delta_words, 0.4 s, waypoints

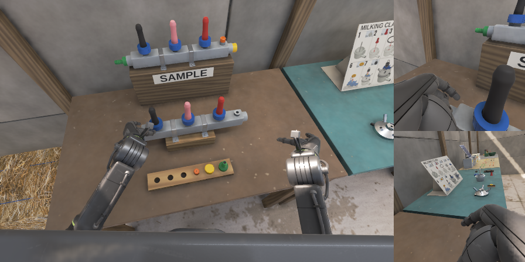R 317 524 306, -14 67 73, 98 0 19, 60, tips 13 -11 103, 13 88 104, 5 37 62, -9 34 55, -18 32 51. L -183 564 366, 36 74 57, 85 0 -53, 38, tips 15 -6 104, 13 -75 105, 5 -36 63, -8 -34 55, -18 -33 50. Base. Head 1 58. Camera 711, 0 85 53, 100 0 0

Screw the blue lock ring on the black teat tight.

R right 1 down 1 away 2 tipaway 0 close 1t500500500i500501500m500499500r500500500l500500500 L right 29 away 15 ccw 3 open 3t498502500m500500499r500500500l501500500 B500500500
